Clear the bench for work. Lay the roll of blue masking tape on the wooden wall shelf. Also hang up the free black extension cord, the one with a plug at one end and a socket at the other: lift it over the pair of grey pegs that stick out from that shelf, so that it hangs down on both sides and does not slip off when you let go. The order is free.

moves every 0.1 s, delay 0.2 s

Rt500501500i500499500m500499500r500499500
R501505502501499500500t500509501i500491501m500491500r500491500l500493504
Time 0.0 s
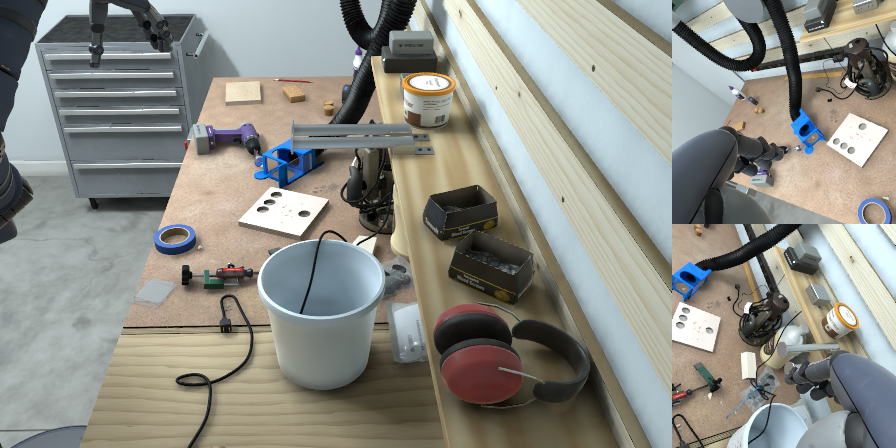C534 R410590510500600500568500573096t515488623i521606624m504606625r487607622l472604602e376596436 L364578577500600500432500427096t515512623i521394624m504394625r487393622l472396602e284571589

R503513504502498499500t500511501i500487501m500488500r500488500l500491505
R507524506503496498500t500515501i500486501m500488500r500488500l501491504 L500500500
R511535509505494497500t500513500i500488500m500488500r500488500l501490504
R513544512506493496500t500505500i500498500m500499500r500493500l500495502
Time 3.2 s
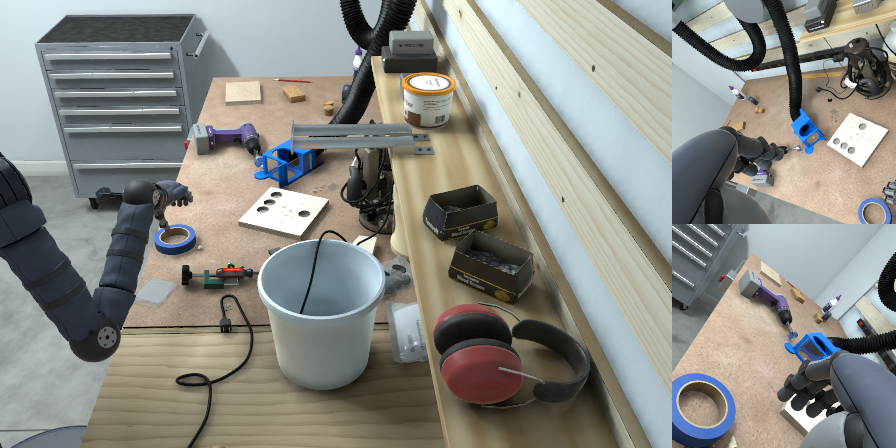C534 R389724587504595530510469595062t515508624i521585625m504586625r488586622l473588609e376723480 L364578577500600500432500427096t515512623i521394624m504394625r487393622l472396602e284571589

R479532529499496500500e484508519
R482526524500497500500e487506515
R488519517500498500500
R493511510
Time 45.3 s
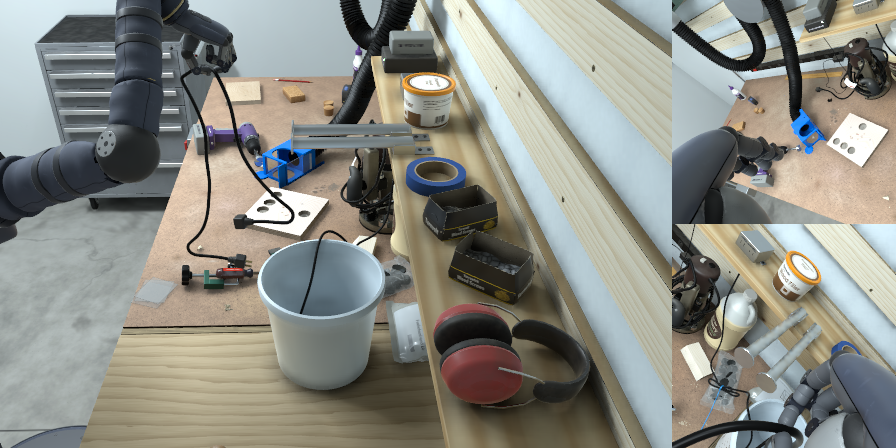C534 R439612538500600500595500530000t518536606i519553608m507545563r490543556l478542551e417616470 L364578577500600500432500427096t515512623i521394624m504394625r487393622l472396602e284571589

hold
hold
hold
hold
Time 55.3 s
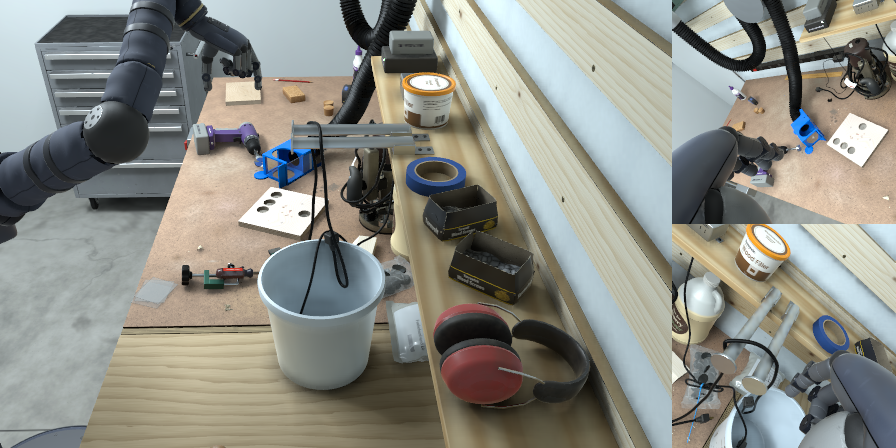C534 R447617542500600500600500504055t515499625i515594625m507544574r490540566l478539560e413608471 L363578577500600500432500427096t515512623i521394624m504394625r487393622l472396602e284571589

done
